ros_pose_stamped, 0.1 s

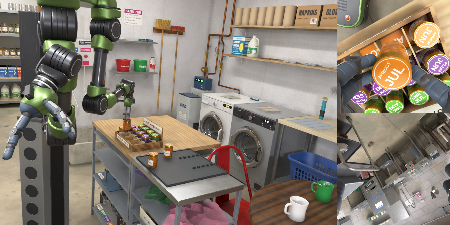R 287 -676 1304, 43 -70 -57, 88 19 43, 126, tips 0 -75 146, 12 74 147, -12 74 147. L 118 546 1011, 1 -2 -100, -14 99 -2, 41, tips 0 29 145, 12 -30 146, -12 -30 147. Base. Camera 651 -1230 1549, -14 96 -25, 98 17 8
right_pose: {position: {x: 0.2869, y: -0.6760, z: 1.3040}, orientation: {x: 0.627, y: 0.627, z: -0.109, w: 0.450}}
right_gripper: {position: 0.1261}
right_thumb: {thumb_x: 0.0000, thumb_y: -0.0749, thumb_z: 0.1456}
right_index: {index_x: 0.0115, index_y: 0.0736, index_z: 0.1467}
right_middle: {middle_x: -0.0115, middle_y: 0.0736, middle_z: 0.1467}
left_pose: {position: {x: 0.1177, y: 0.5459, z: 1.0109}, orientation: {x: -0.069, y: 0.998, z: -0.012, w: 0.004}}
left_gripper: {position: 0.0415}
left_thumb: {thumb_x: 0.0000, thumb_y: 0.0288, thumb_z: 0.1446}
left_index: {index_x: 0.0115, index_y: -0.0300, index_z: 0.1464}
left_middle: {middle_x: -0.0115, middle_y: -0.0296, middle_z: 0.1466}
base: {forward: 0.0000, left: 0.0000, turn_left: 0.000}

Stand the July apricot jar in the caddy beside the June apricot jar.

left_pose: {position: {x: 0.1180, y: 0.5468, z: 0.9909}, orientation: {x: -0.069, y: 0.998, z: -0.012, w: 0.003}}
left_gripper: {position: 0.0271}
left_thumb: {thumb_x: 0.0000, thumb_y: 0.0141, thumb_z: 0.1409}
left_index: {index_x: 0.0115, index_y: -0.0178, index_z: 0.1435}
left_middle: {middle_x: -0.0115, middle_y: -0.0174, middle_z: 0.1437}
base: {forward: 0.0000, left: -0.0001, turn_left: 0.000}
